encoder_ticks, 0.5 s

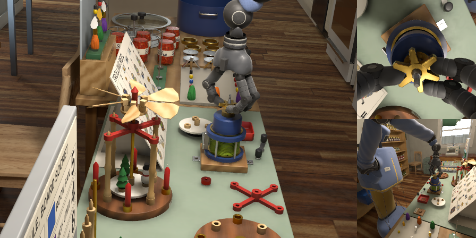R joints 129 11 -113 107 -65 32 36, 662 92 167, 0 0 -100, -86 51 0, 25, tips 0 -26 158, 15 25 160, -15 18 160. Torso joints 503. Base. Camera 643 1600 807, 9 -91 -41, -99 -13 7
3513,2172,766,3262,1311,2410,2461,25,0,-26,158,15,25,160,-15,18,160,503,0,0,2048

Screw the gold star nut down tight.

3506,2176,774,3264,1300,2401,2576,10,0,-15,154,15,16,157,-15,9,156,504,0,0,2048
